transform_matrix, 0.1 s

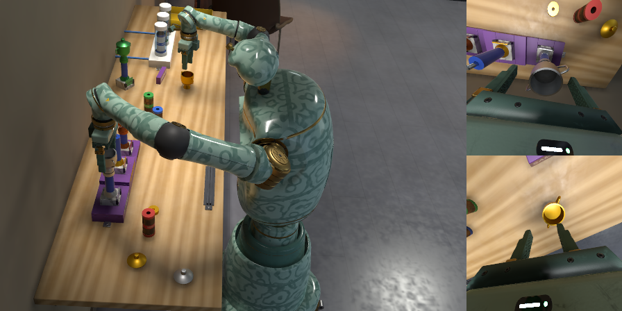R 380 -600 136, 0 0 -100, -31 -95 0, 50. L 578 138 216, 0 1 -100, 9 100 1, 102. Base. Camera 289 1364 1259, -6 -77 -63, -100 0 9
right matrix: 0.950 -0.313 0.003 0.380 -0.314 -0.950 0.004 -0.600 0.002 -0.005 -1.000 0.136; gripper: 0.050
left matrix: -0.996 0.089 -0.003 0.578 0.089 0.996 0.009 0.138 0.004 0.008 -1.000 0.216; gripper: 0.102
base: 0.000 0.000 0.000

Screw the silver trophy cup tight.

right matrix: 0.950 -0.314 0.003 0.380 -0.314 -0.950 0.004 -0.600 0.002 -0.005 -1.000 0.136
left matrix: -0.996 0.091 0.001 0.579 0.091 0.996 0.008 0.138 0.000 0.008 -1.000 0.216; gripper: 0.062
